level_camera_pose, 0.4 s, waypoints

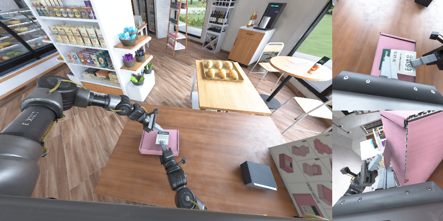R -26 625 306, -37 14 92, -1 99 -15, 0. L -35 606 392, 64 77 -5, -8 0 -100, 0. Base. Camera 734, 0 73 68, 100 0 0
R493656327463514592499599485000 L491652348564577495492500400000 B500500500

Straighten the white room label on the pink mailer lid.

R493659326463516592499598483000 L496661349564577495492500400000
